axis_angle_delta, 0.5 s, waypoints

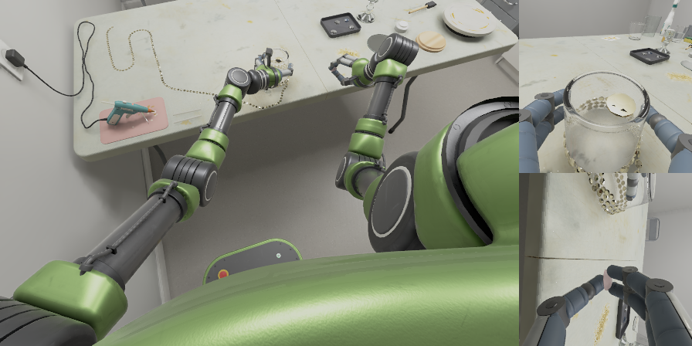R 651 -487 69, 82 29 -49, 46 17 87, 0, tips 0 -7 144, 12 10 147, -12 10 146. L 745 -298 69, 77 -54 -34, -58 -82 0, 86, tips 0 51 145, 12 -50 146, -12 -53 146. Camera 91 -21 674, 39 -13 -91, -31 -95 0

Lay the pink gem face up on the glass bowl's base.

right position: 8.6 9.2 6.2; rotation: -0.06 0.07 1.00 38.4; thumb: 0.0 1.0 -0.4; index: 0.0 -1.4 -0.6; middle: 0.0 -1.1 -0.5
left position: 0.0 0.0 0.0; gripper: 7.2; thumb: 0.0 -0.9 0.0; index: 0.0 0.8 0.0; middle: 0.0 0.8 0.0
